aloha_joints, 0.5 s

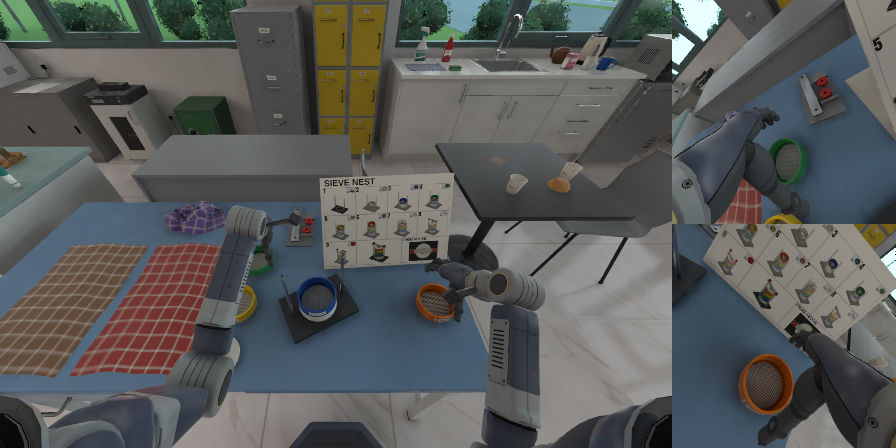R joints 60 11 -40 105 25 -80 -27, 457 -289 883, 0 0 -100, 98 21 0, 96, tips 15 -28 114, 21 121 114, 4 122 115, -13 123 112, -29 119 91. L joints 10 32 -19 84 -4 -80 22, 597 202 920, 0 0 -100, -97 -24 0, 96, tips 16 25 115, 21 -118 116, 4 -120 117, -13 -120 114, -28 -115 94. Torso joints 631. Base. Head 0 45. Camera 115 0 1494, 71 0 -71, 0 -100 0
[0.175, 0.561, -0.326, 1.467, -0.064, -1.398, 0.386, 1.00, 0.016, 0.025, 0.115, 0.021, -0.118, 0.116, 0.004, -0.120, 0.117, -0.013, -0.120, 0.114, -0.028, -0.115, 0.094, 1.045, 0.188, -0.702, 1.837, 0.439, -1.402, -0.471, 1.00, 0.015, -0.028, 0.114, 0.021, 0.121, 0.114, 0.004, 0.122, 0.115, -0.013, 0.123, 0.112, -0.029, 0.119, 0.091, 0.631, 0.000, 0.000, 0.000, 0.001, 0.785]

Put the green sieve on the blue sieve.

[0.287, 0.548, -0.283, 1.342, 0.038, -1.234, 0.184, 1.00, 0.016, 0.028, 0.113, 0.021, -0.122, 0.114, 0.004, -0.122, 0.115, -0.013, -0.122, 0.111, -0.029, -0.119, 0.090, 1.045, 0.189, -0.702, 1.836, 0.439, -1.402, -0.471, 1.00, 0.015, -0.027, 0.114, 0.021, 0.121, 0.115, 0.004, 0.122, 0.115, -0.013, 0.123, 0.112, -0.029, 0.118, 0.091, 0.631, 0.000, 0.000, 0.000, 0.003, 0.785]
